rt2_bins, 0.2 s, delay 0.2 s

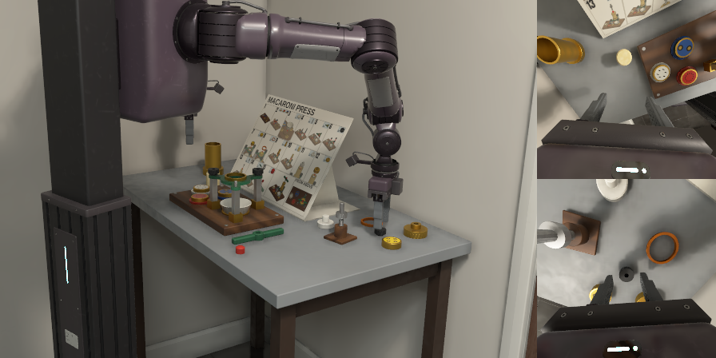R 517 -344 39, 0 0 -100, 97 26 0, 48. L 455 281 162, 0 0 -100, -71 -71 0, 70. Base. Camera -909 -1163 630, 74 61 -29, 64 -76 2

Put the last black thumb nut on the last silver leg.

0 128 128 123 128 128 128 144 128 128 128 128 128 128 94 128 128 128
